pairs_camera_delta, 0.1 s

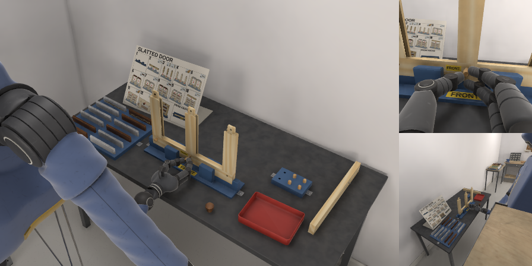R -62 123 1854, 55 -51 66, 83 36 -43, 2, tips 0 -14 176, 15 14 178, -15 7 176. Base. Camera 1331, 0 -77 -64

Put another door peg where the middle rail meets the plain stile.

position x=+3 y=-3 z=+4 grip=-2 thumb thumb_x=+0 thumb_y=+3 thumb_z=-1 index index_x=+0 index_y=-8 index_z=-3 middle middle_x=+0 middle_y=+0 middle_z=+0 | base forward=+0 left=+0 turn_left=+0.0
